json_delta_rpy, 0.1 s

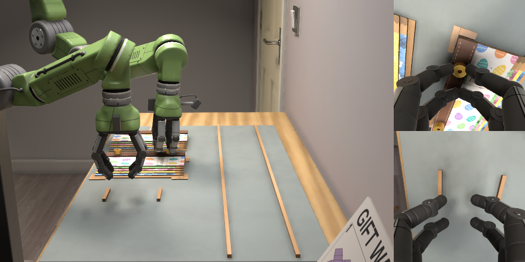R 452 -262 884, 0 0 -100, 96 28 0, 32, tips 18 -24 147, 18 23 146, -18 23 146, -18 -23 146. L 483 -14 849, -8 -4 -100, 44 -90 0, 13, tips 19 14 146, 18 -14 146, -18 -5 143, -18 5 143. Base. Camera 814 -1230 1289, -19 94 -30, 98 19 -1

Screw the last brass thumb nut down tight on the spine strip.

{"left": {"position": {"x": -0.2, "y": 2.7, "z": 0.2}, "rotation": {"roll": 0.0, "pitch": 0.1, "yaw": -9.1}, "grip": 0.00}}
